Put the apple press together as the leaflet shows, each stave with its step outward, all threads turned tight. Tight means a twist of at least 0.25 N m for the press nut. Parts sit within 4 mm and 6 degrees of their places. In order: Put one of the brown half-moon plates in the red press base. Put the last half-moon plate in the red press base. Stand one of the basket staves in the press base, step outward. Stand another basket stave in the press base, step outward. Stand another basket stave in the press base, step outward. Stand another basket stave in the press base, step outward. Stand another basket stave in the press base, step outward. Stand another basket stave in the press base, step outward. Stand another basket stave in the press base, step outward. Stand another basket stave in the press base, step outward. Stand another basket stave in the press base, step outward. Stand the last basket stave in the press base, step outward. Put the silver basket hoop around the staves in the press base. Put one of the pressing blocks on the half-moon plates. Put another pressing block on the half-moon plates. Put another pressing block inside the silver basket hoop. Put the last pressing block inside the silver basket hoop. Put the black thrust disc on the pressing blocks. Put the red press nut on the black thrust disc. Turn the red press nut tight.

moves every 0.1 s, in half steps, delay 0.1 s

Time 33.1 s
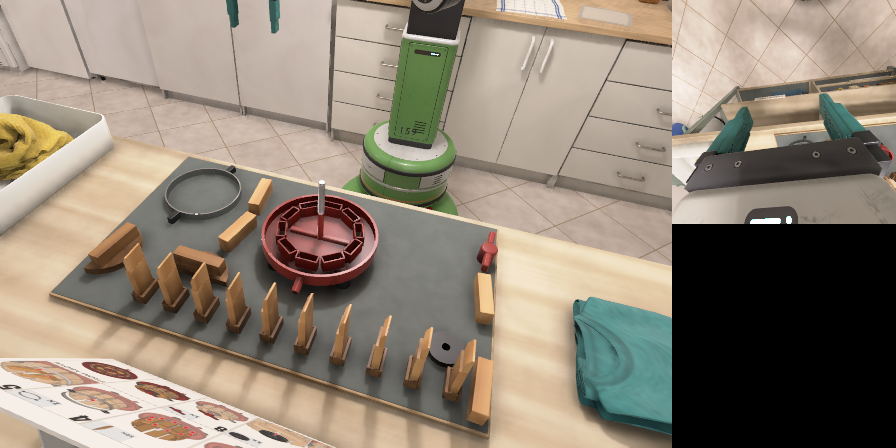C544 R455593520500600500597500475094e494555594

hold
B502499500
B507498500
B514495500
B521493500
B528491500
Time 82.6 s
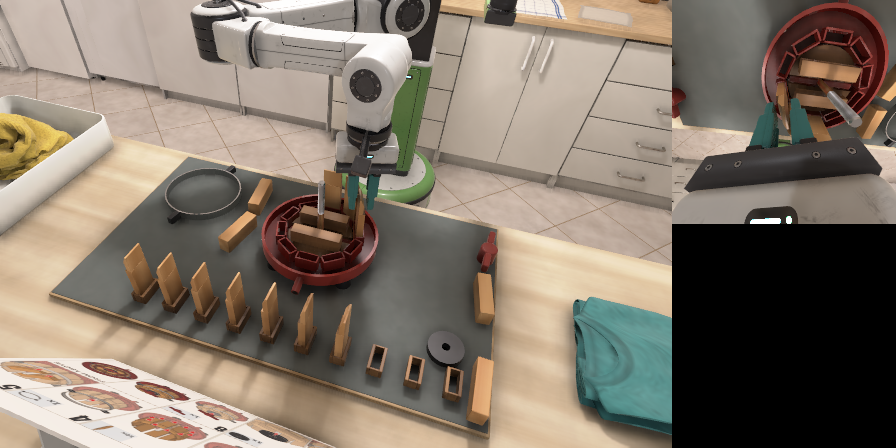C544 R516621390501600500400501499024e452570448

hold
R498494501
R498478501
R499456498
R501428492500502500500
R498416473500506500500e511438483
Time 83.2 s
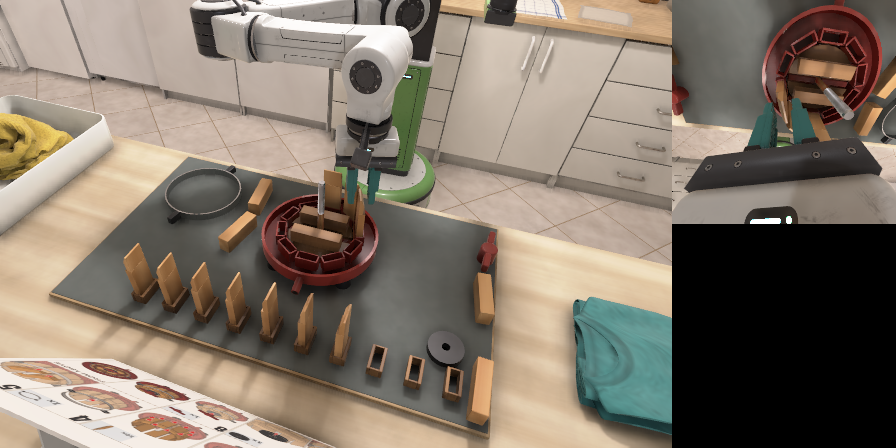C544 R516616390501600500400501499024e452567448

R491432437500510500500
R487460404500514500500
R484486388501518502500
R483502384501520502500e547494432
R483510381498520501500e550494435
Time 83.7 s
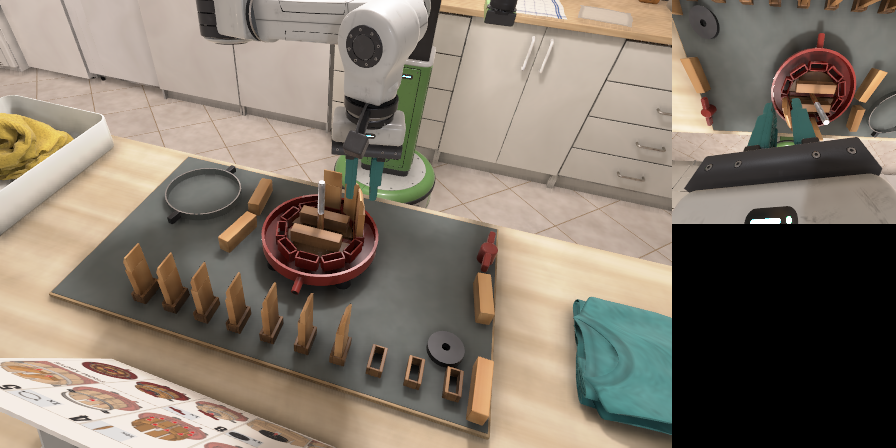C544 R514602372500600500400500509024e459558437

R482512379498520501500
R482518382498520501500
R484534391498518501500
R488564414498514501500e553530451
R491586442498508501500e535542468
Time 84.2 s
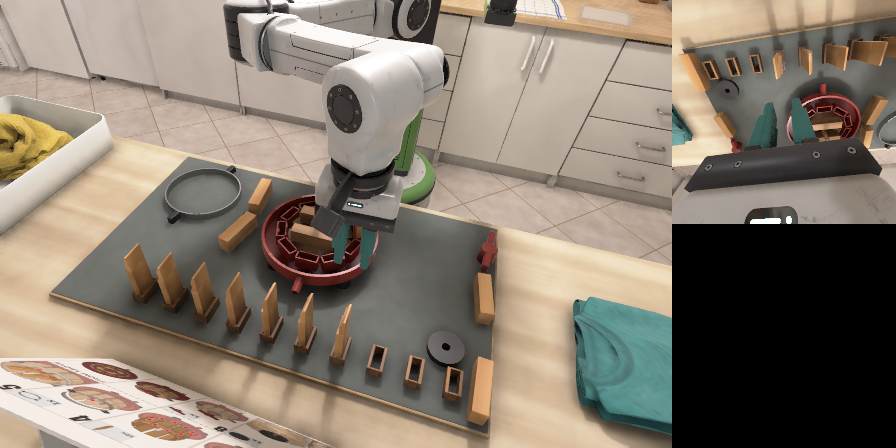C544 R510606342501600501404500527024e474560419

R494590471498504501500e514546486
R498576491e502538499
R500552500
R498532501
R500514500
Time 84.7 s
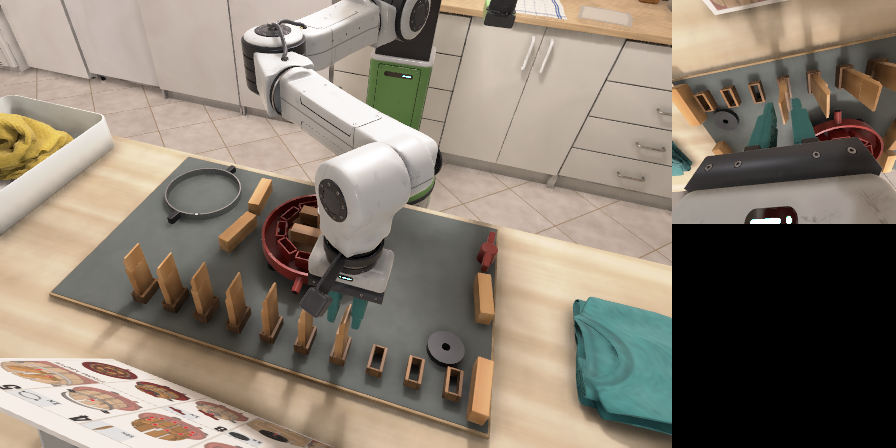C544 R508626334500600501405500530024e479569415

R500508500
hold
hold
R500500503
R501500504500502500476
hold
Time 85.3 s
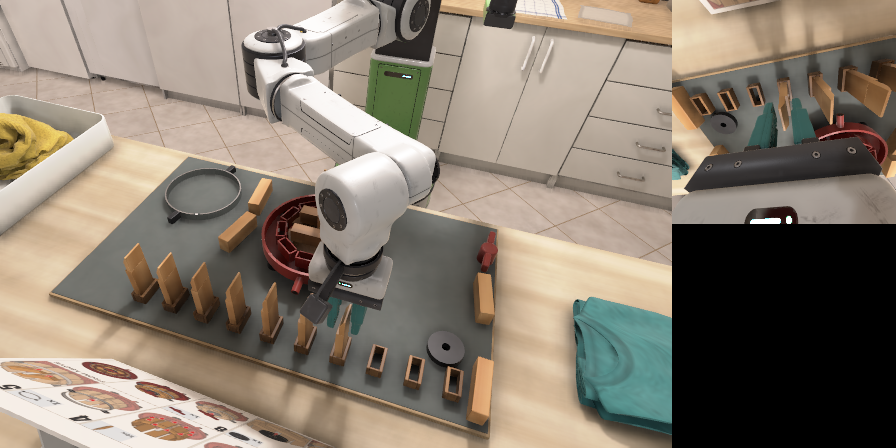C544 R508628334500600500405500531024e479570415

hold
hold
hold
hold
R500496500
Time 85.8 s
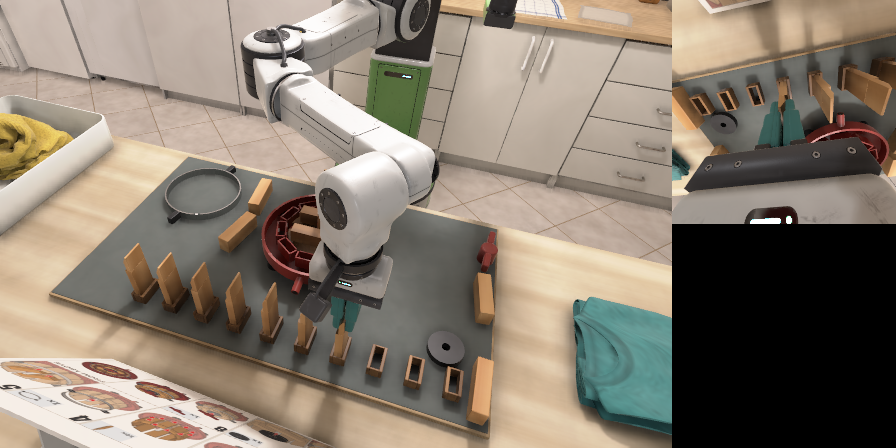C544 R508628334500600500405500531007e479570415

R500480500
R501458502500502500500
R501430507498518501500
R500414516498536501500
R502428527500560500500e481460518
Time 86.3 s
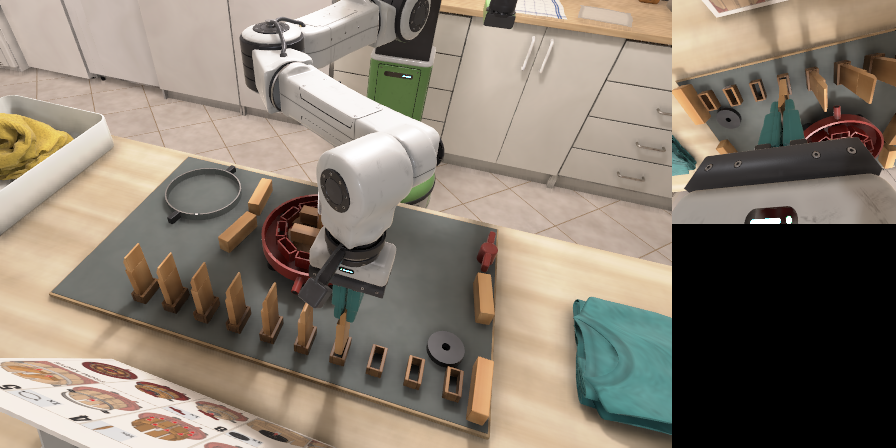C544 R509620335500600500407500536007e478566415

R501452536498580501500e475466523
R502474540497590503500e472478526
R502486540497592503500e475486523
R502492540498592504500e480490520
R501498541500592503500e483490517
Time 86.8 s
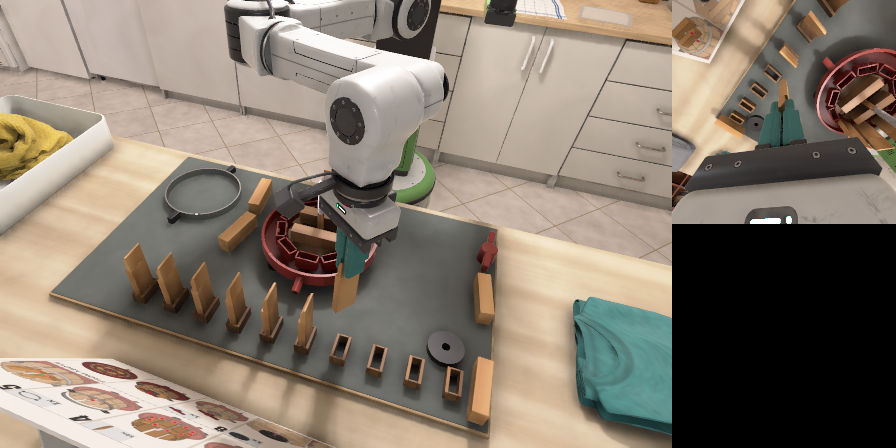C544 R509608345497600498459500591007e471558422

R501500541501592504500e484488518
R501500541501592504500e486488517
R502498543501592504500e486488517
R502500543502592506500e489488515
R503500541504592505500e490488513
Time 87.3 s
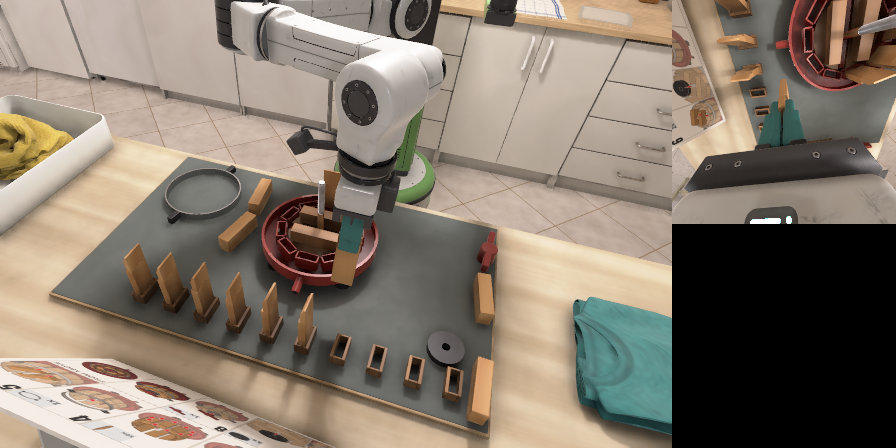C544 R509608355493600502532500595007e468556426

R503498541503592503500e490486513
R503498541503592500500e487484519
R505500543503592500500e482486525
R505500540500592500500e482488525
R505500540500592500500e480486530
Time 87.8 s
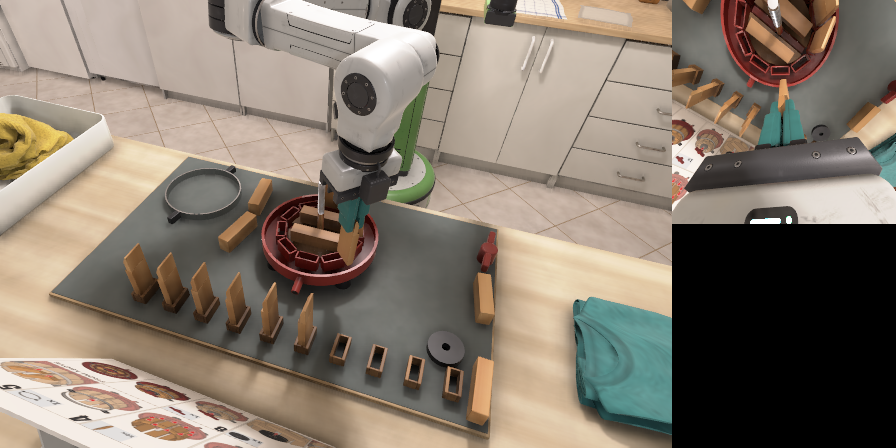C544 R510608366496599510591500541007e464552431

R505502540500592500500e479486534
R505506540502590499500e480488532
R505510535502578499500e482490531
R505514527500564500500
R503514519500546500500
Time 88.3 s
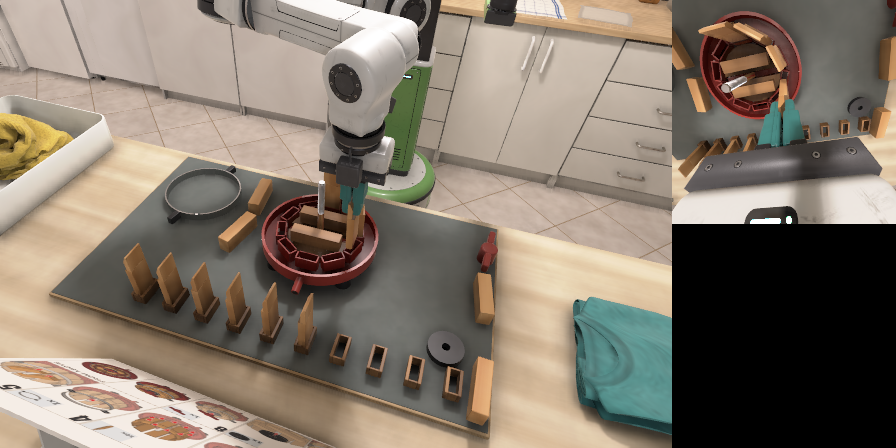C544 R512610376504599510593500463007e459549439

R502514512500528500500
R500512506500514500500
R500508503
hold
hold
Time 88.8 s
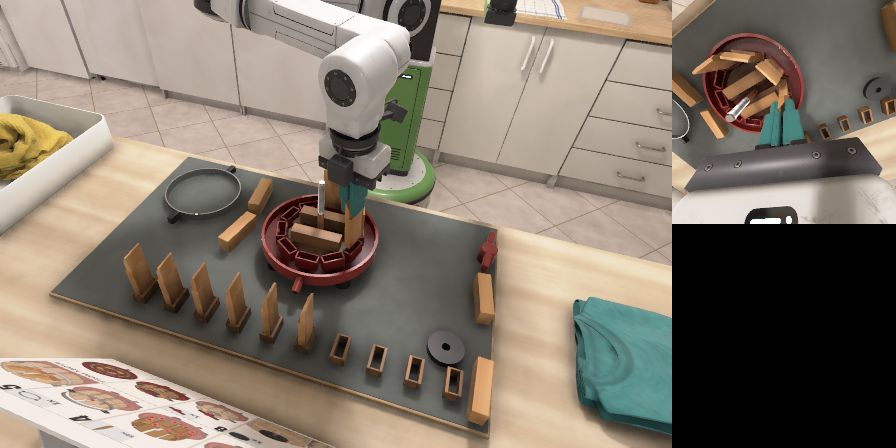C544 R512613379506599509581500442007e457550442

hold
R502502499
R502506499
R502508499
R499506496
R498504494
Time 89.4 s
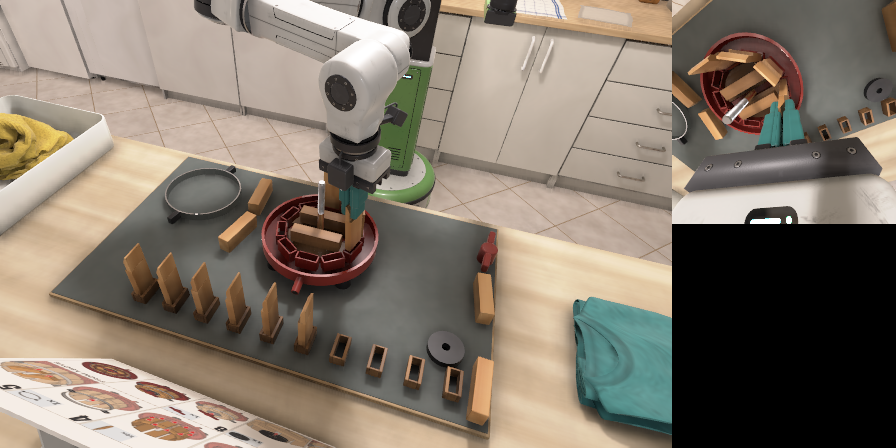C544 R512614378506599509581500442007e457551442

R499504498496502501500
R501506504494502502500
R502506506493500504500
R502508506494500505500
R504506507494500505500
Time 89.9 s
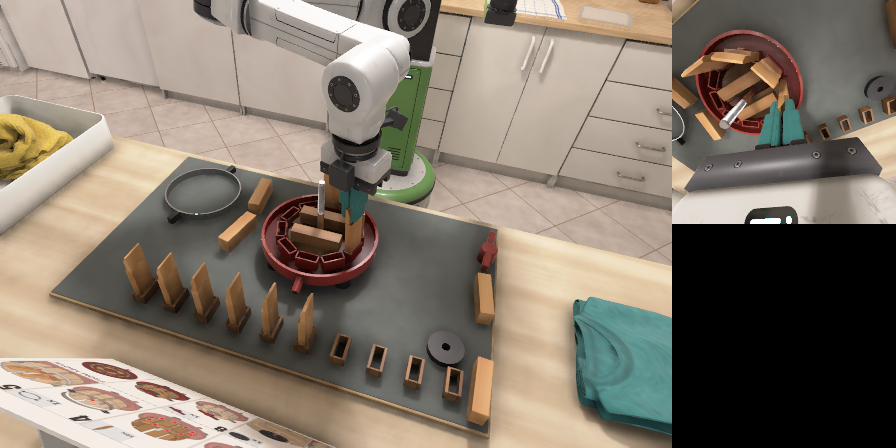C544 R512616379504600505581499442007e456551443

R504506507494500505500
R502508506495500504500
R504510505495500504500
R503510503
R503510503
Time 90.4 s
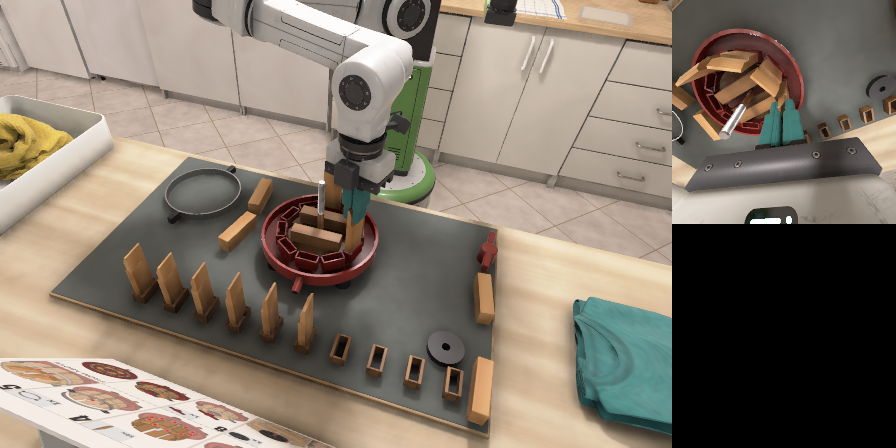C544 R513618380500600500581499441007e456552444

R501510502e500498500
R501510502500500500500
R501506502
hold
hold
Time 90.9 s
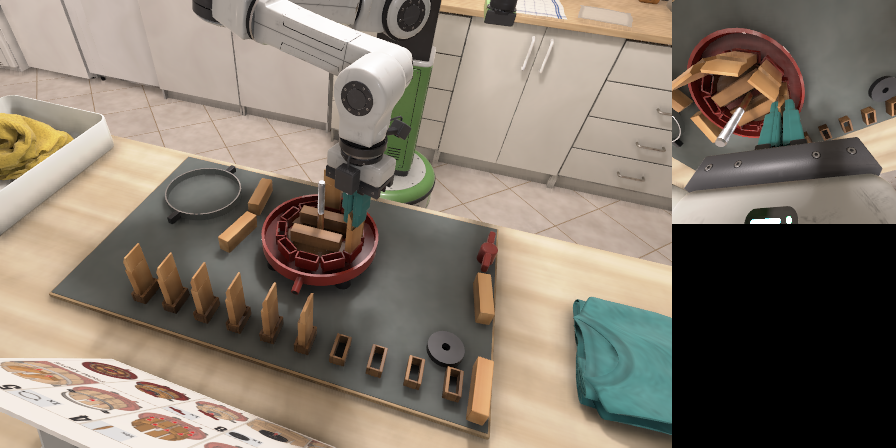C544 R513621380500600499581500441007e456552444

R498502501500500500517
hold
hold
R500500500
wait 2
R500490500
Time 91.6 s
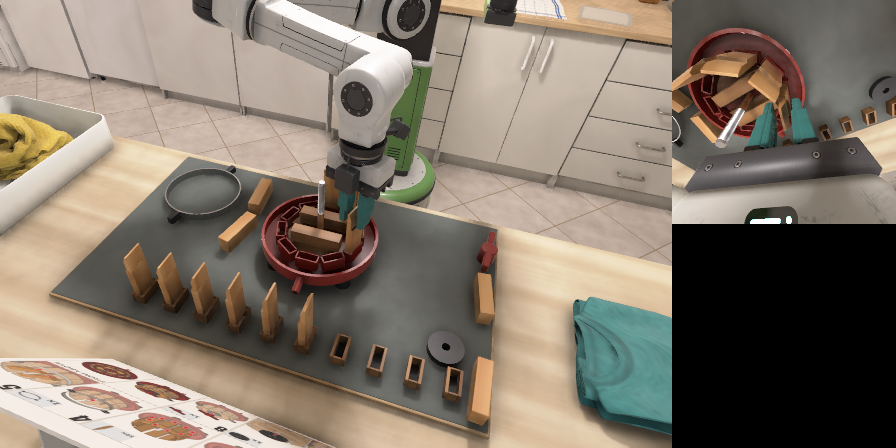C544 R513621380500600499581500441024e455552444

R500472500
R499446498
R499418496502498499500
R491410476502494499500
R474428441500488500500e522468479
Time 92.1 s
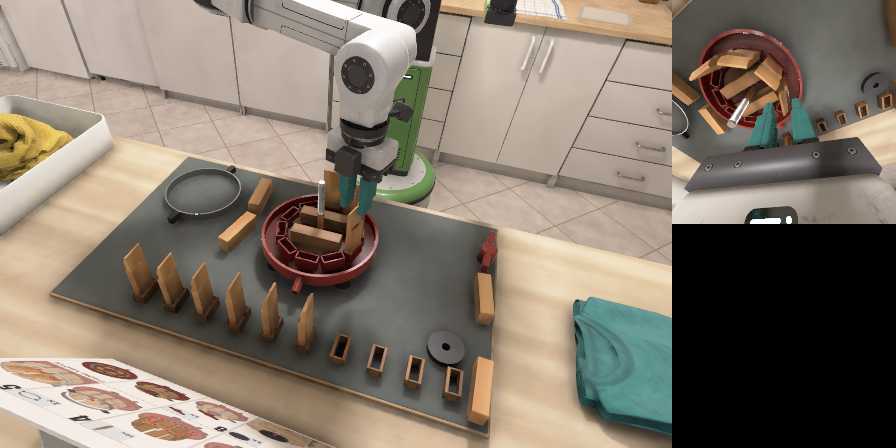C544 R513610380500600499581499442024e456547445

R458462410501480502500e528492458
R453494394501476502500e534516440
R450516388500476500500e535532436
R447526388500476500500e541536434
R452542396500476500500e544542434
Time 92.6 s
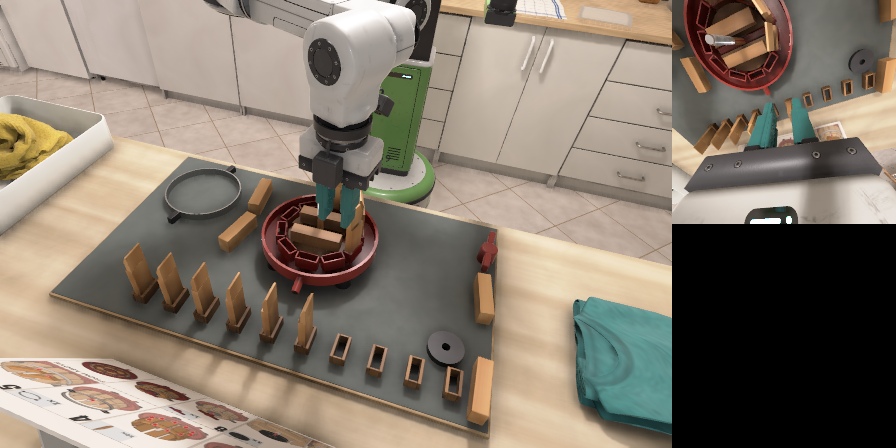C544 R503602357500600500590500456024e464546434

R463572419498480501500e536550446
R475592445498488501500
R485594473
R495578491
R500554500
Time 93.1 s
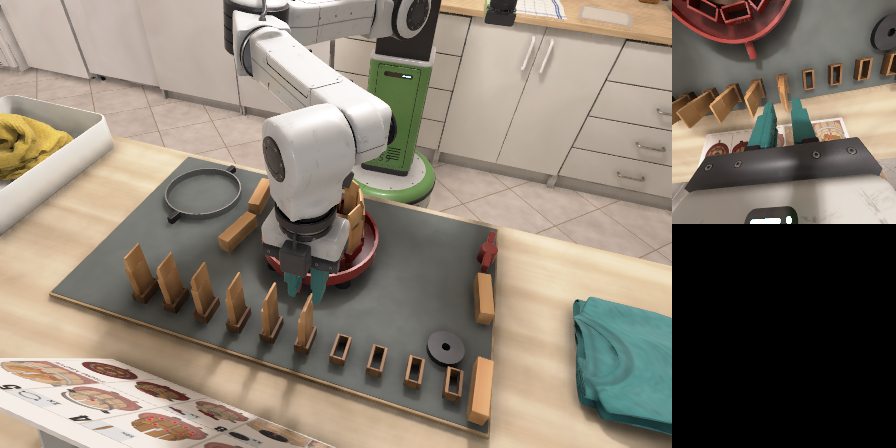C544 R495619339501600501595499469024e472559421

R501532502
R500516500
R500508500
hold
hold
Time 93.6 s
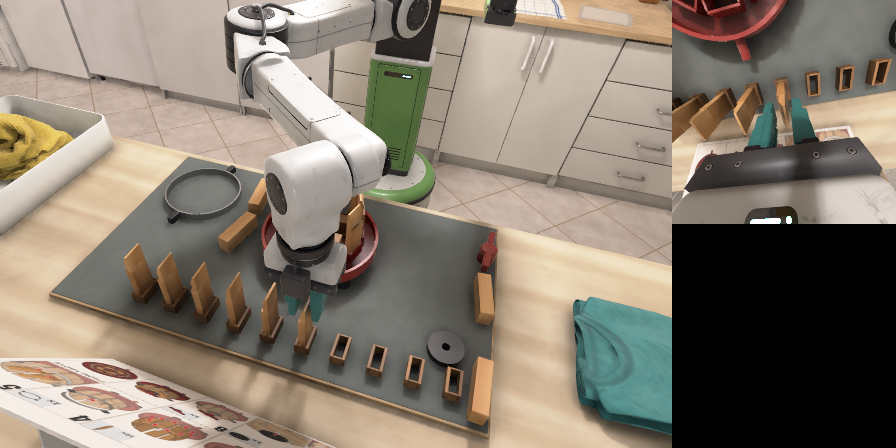C544 R495628339500600500595500469024e471564421

hold
R500498500500500500476
hold
hold
hold
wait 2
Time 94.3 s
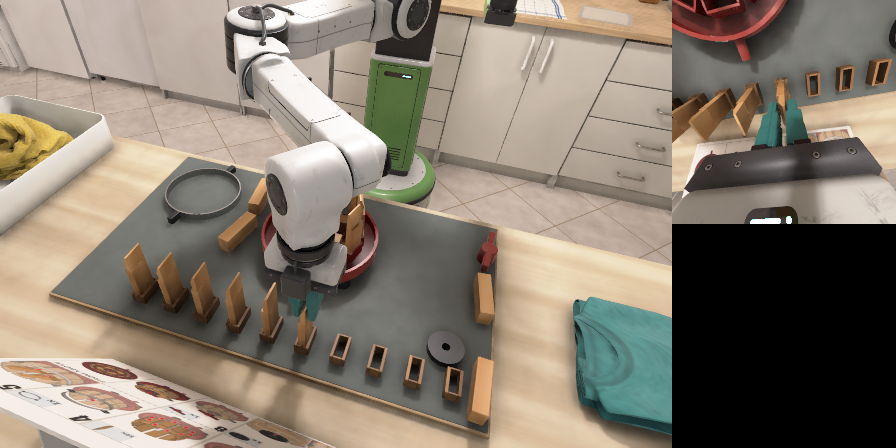C544 R495628339500600500595500469008e471564421

hold
hold
R500490500
R500472500e500480503
R500446506498492501500e497462505
R503418516498474501500e492450512
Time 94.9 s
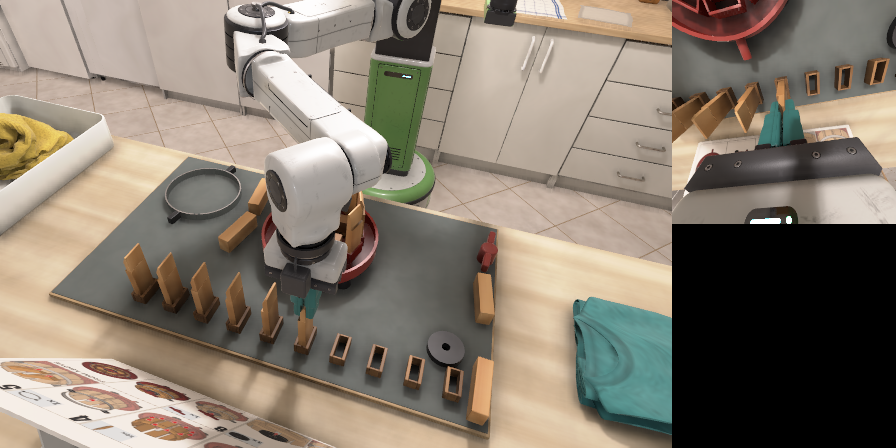C544 R495624339500600500595500470007e471560422

R506414526497452500500
R508434538494428500500
R510464546494412500500e465486542
R513484549494408500500e465498542
R513494549495406497500e467506541
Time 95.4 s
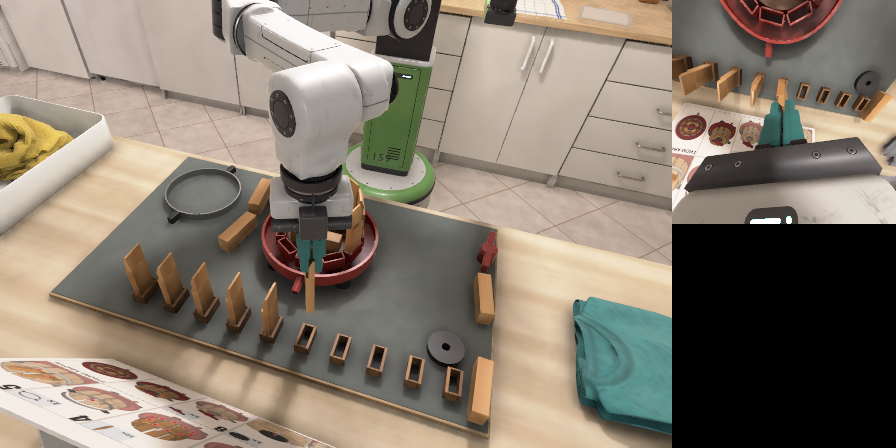C544 R496609346501600496598500518007e465554429

R513498549493406495500
R514498551495406494500
R514500551496406495500e476516533
R512502552499406498500
R512504552500406500500
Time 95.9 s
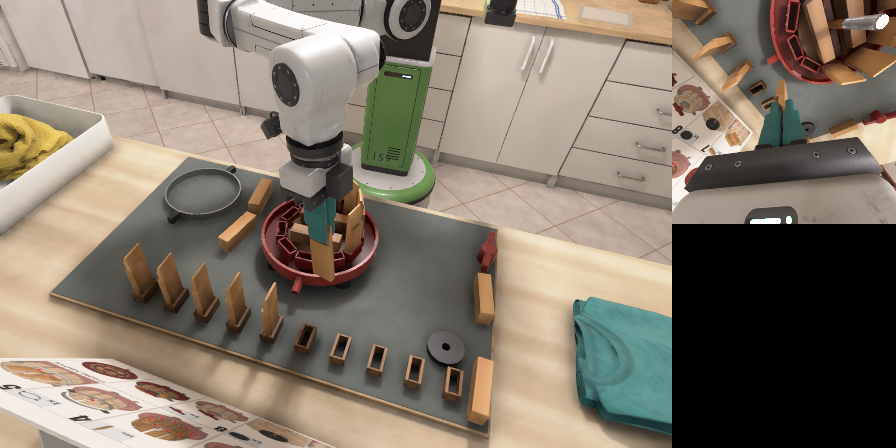C544 R500608359509599495551500586007e457558440

R511506551502410499500e489514517
R509510545502422499500
R505514535500438500500
R505518522500458500500
R503516513500476500500
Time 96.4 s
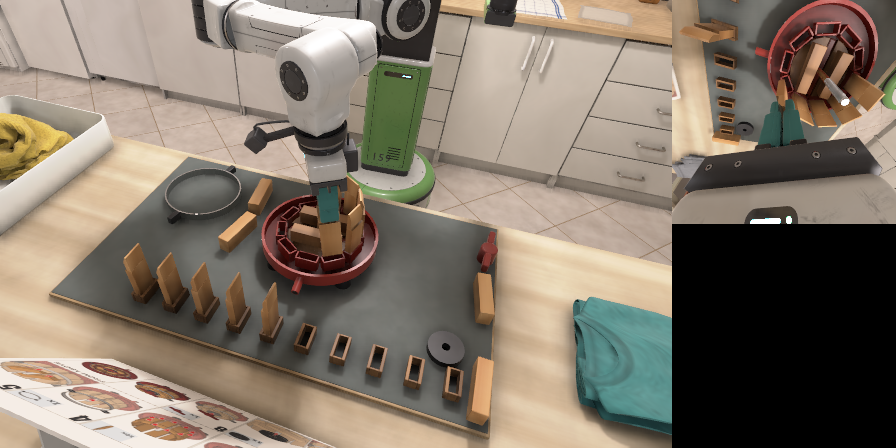C544 R502611372510599502476500597007e454563445

R501512504
R498506501500498500500
R500502500
hold
hold
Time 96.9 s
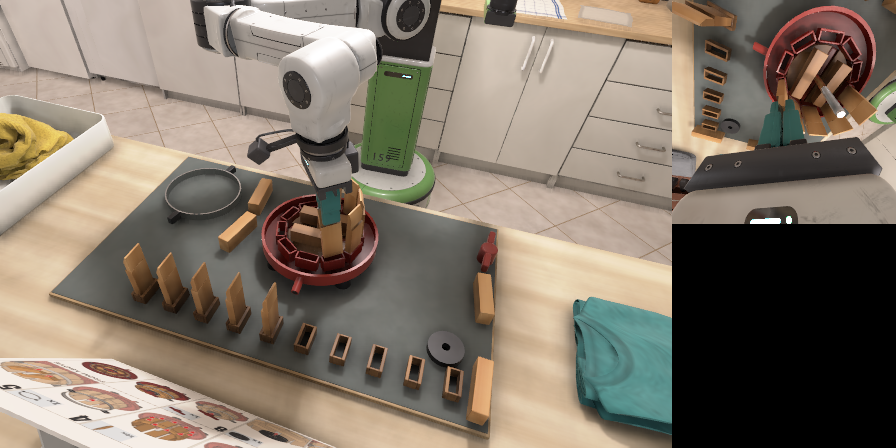C544 R502613373510599503469500595007e453564445

R500500500
R502504499
R502508499
R499508498500498500500
R494504500
R497504500500500503500
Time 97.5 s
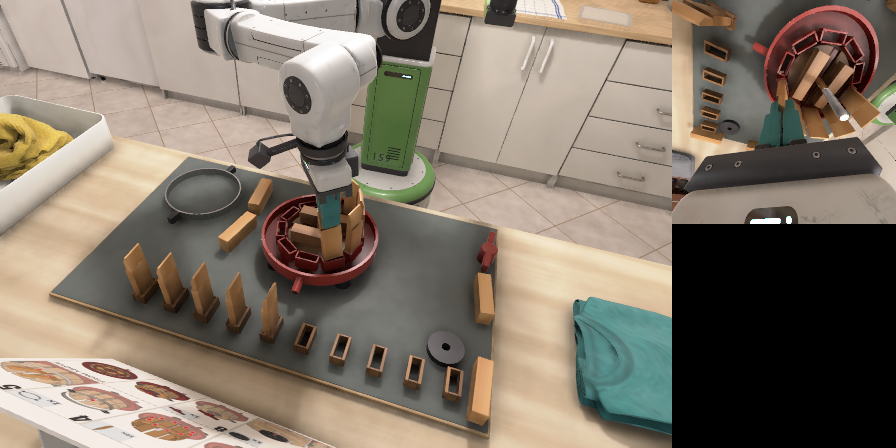C544 R502615373510599503468500595007e454565445

R501506502497500505500
R505508503496500508500
R505508503496500508500
R505508503498500510500e503486495
R505508503496500508500e503490495
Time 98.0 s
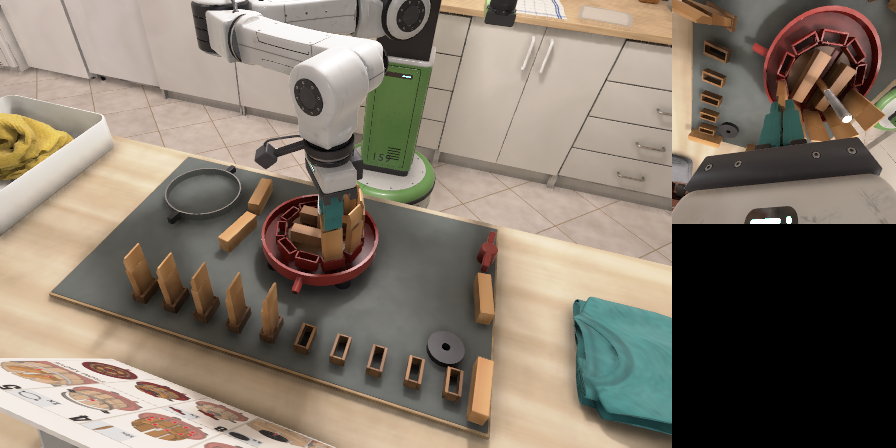C544 R504617373505600501468501595007e454565444

R504508502498500507500
R504510502500500506500
R503510500
R501510502500500503500
R501510502
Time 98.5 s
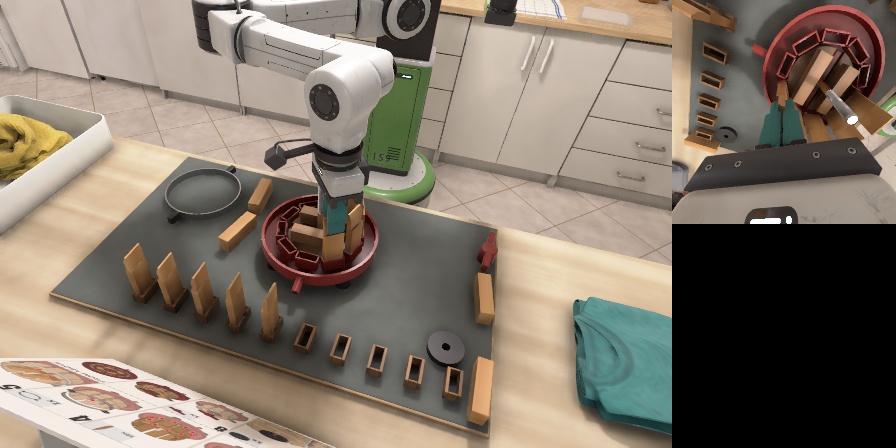C544 R504620373500600500468500595007e454565444

R500508500
R500506500
hold
hold
R500500500
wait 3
R500500500500500500517
hold
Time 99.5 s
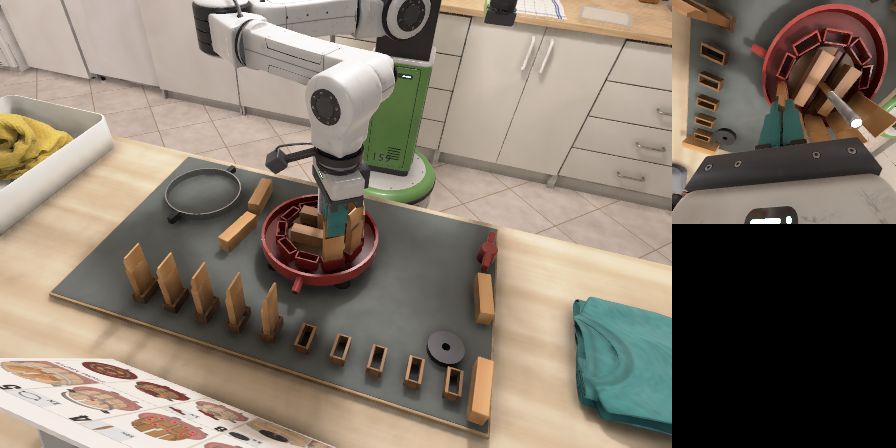C544 R504620373500600500468500595007e454565443

hold
hold
hold
hold
R500494500
R501478502
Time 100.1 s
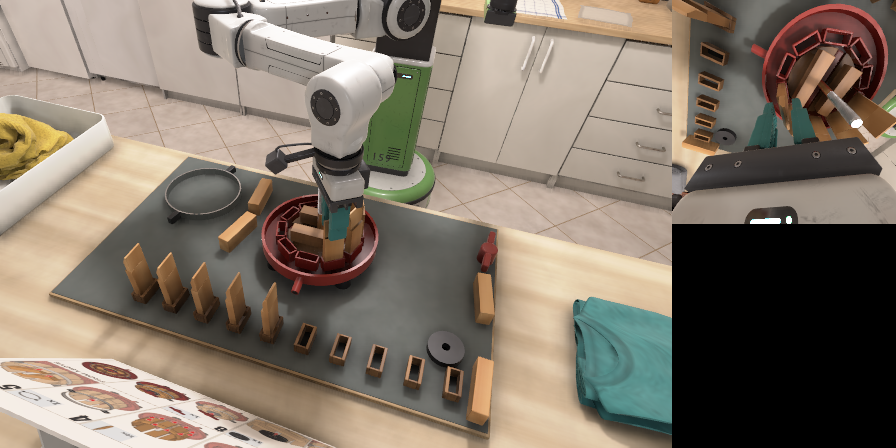C544 R504621373500600500468500595024e454565443

R500454500500502500500
R496424498500508500500
R492410491500520500500e507442496
R481422477500550500500e510442494
R472446463500576500500e514456488
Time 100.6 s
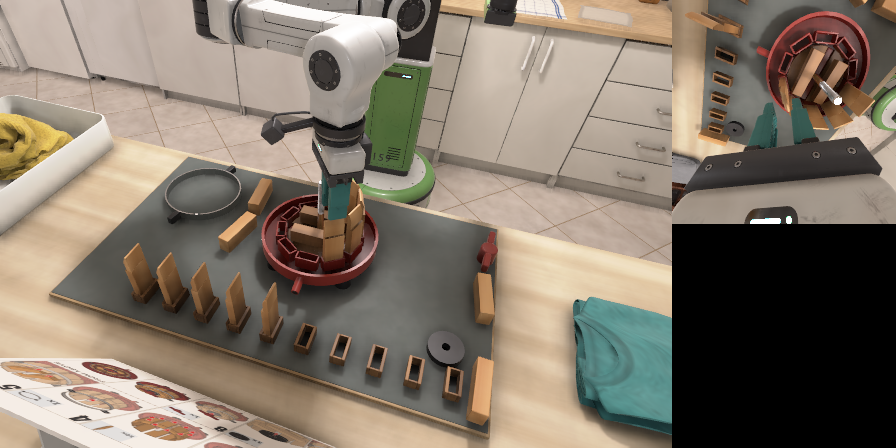C544 R504607373500600500475500597024e455557443

R467472457500588500500e514476483
R468490459500588500500e513484484
R467502457500588500500e515488480
R467506457500590500500e515490480
R467506457500590500500e515494480
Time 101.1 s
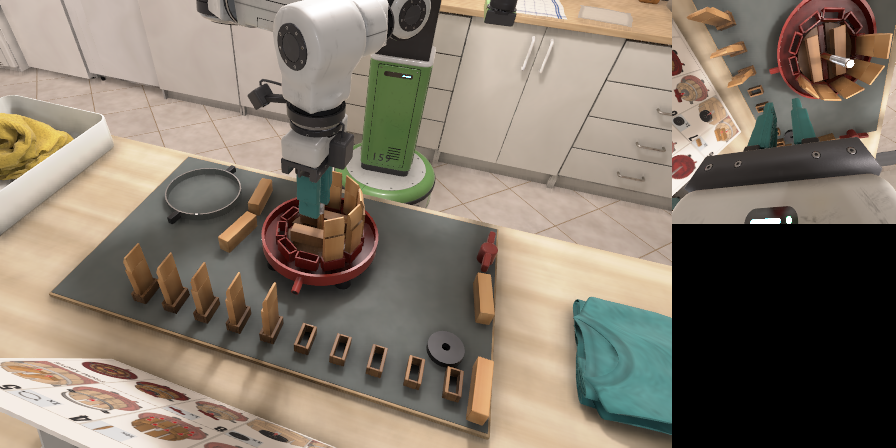C544 R496599362500600500548500588024e459550439

R465506459500590500500e516494479
R467508457500590500500e518496477
R467510457498590501500e518498475
R467518457498588501500e518504475
R469536460500584500500e518514472
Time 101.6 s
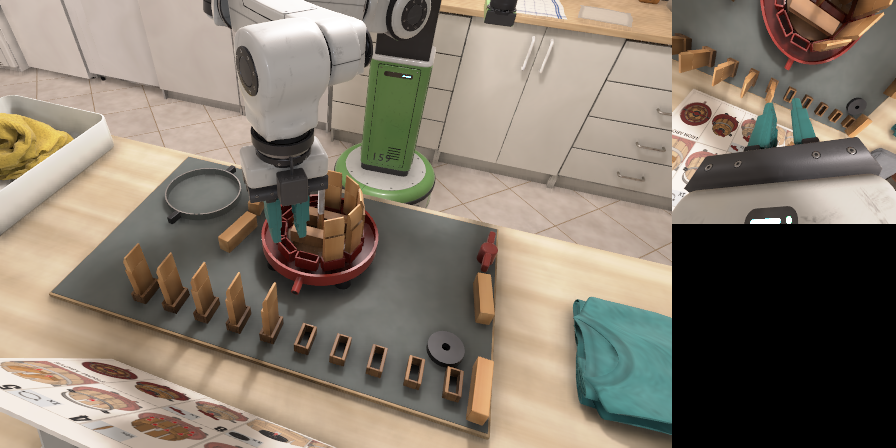C544 R487602351500600500597500525024e463549433

R475568467500572500500
R482590476500554500500
R490592488498528501500
R497576497e497536497
R500554500
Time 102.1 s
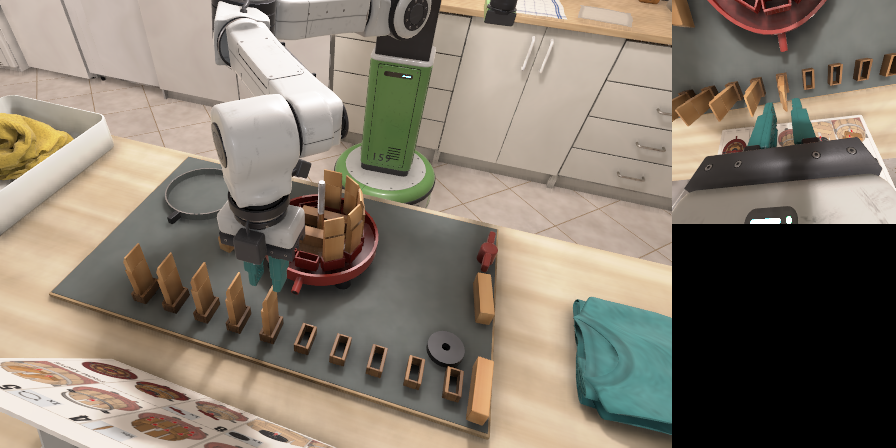C544 R481619343500600501595500470024e466558428

R500532500
R500516500500500500500
R500508500
hold
hold
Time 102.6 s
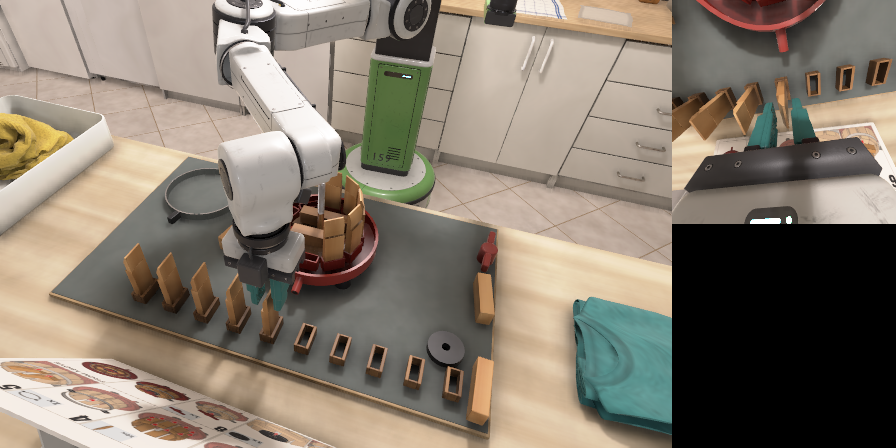C544 R481628343500600500595500469024e466562427

hold
R501498502500500500476
hold
hold
hold
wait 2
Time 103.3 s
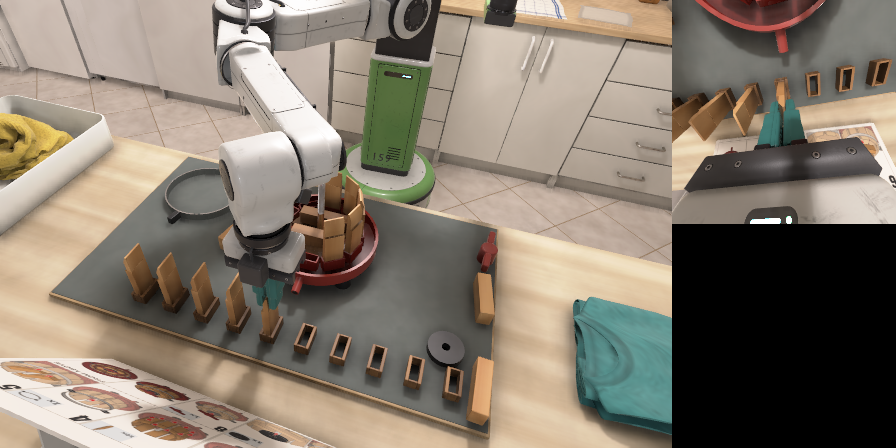C544 R481628343500600500595500469007e466562427

R500494500
R500478500
R500456503500496500500
R502428509500488500500
R507414518497474500500e490452519
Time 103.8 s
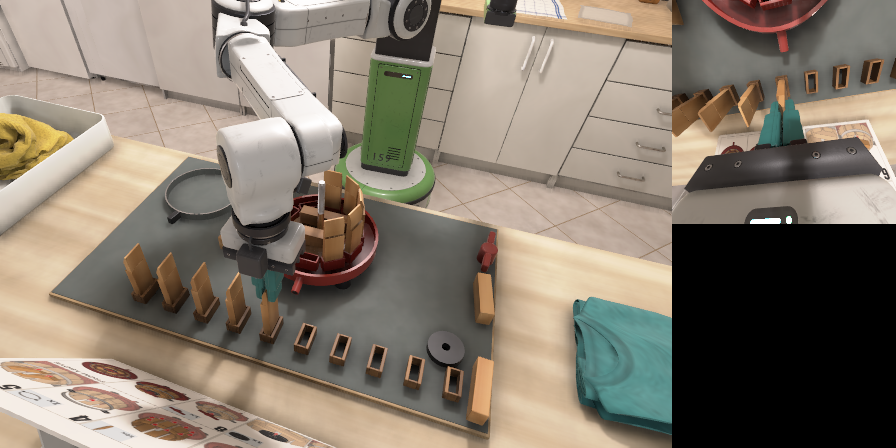C544 R481622343500600500596500472007e466560428

R511428535494448500500e475458539
R517452551492426499500e463476555
R519476557492416499500e459496560
R522490557492414499500e462506558
R522498557492414496500e467514551
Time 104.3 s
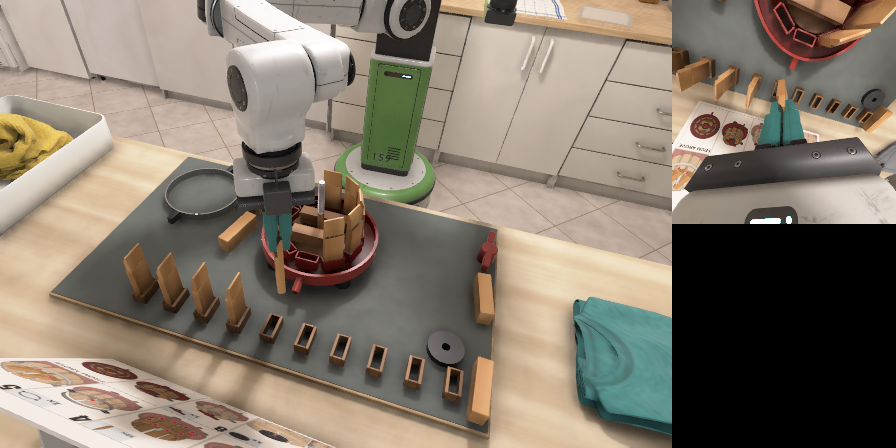C544 R485608356502600493594500535007e457553441

R522500560496414495500e470518551
R522504560497414497500e476516543
R521506556499418498500
R517510548500432500500
R512514537503448500500
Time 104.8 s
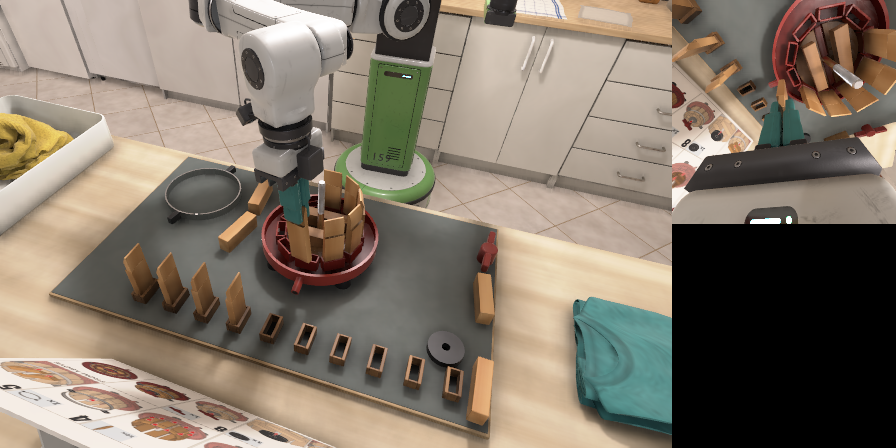C544 R490609369509599494551501586007e451556451

R508518525502466499500
R503516513500482500500
R500512506500492500500
R501508502
hold
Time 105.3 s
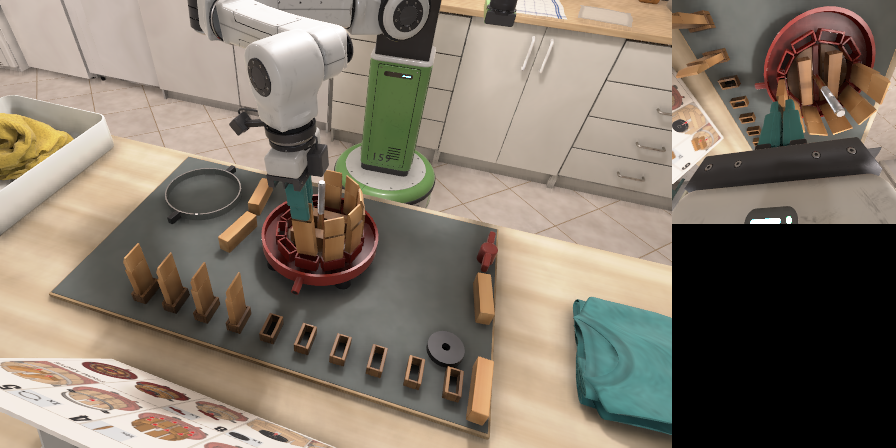C544 R492613374510599497530500595007e450561454

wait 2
R500502500
R502506499
R500508500
R496506501e500496500
R496504501500500503500
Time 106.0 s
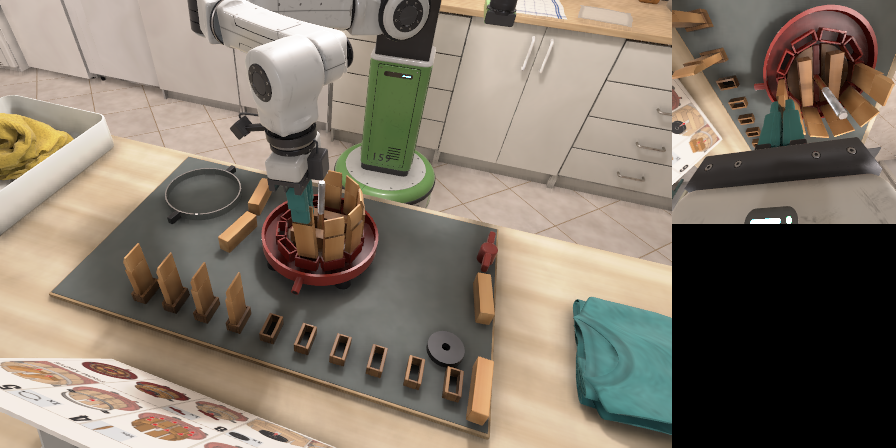C544 R492614374510599497530500595007e450562453

R501504502
R504508502501500507500
R506508500502500509500
R506506500502500509500
R504506499504500507500
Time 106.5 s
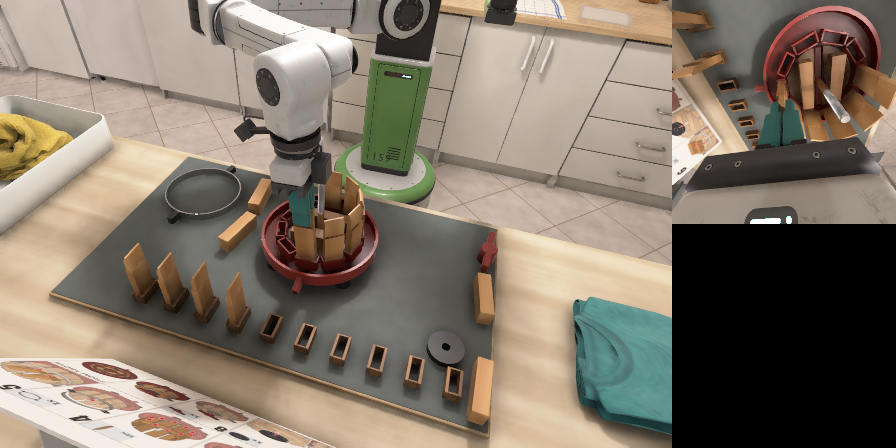C544 R492616374506600497530501595007e450560453

R506508498504500507500
R506510498504500507500
R504510499
R503510500
R501510502501500502500
